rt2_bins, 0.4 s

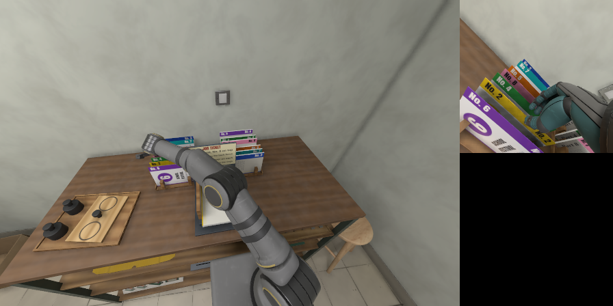R 596 339 188, 10 -1 -99, 99 -4 10, 13, tips 13 26 104, 18 51 106, 4 52 105. Base. Camera 22 146 695, 73 -13 -67, -17 -99 0

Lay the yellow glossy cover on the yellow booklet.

0 129 128 128 127 127 129 215 128 128 128 128 128 128 128 128 128 128 128 128
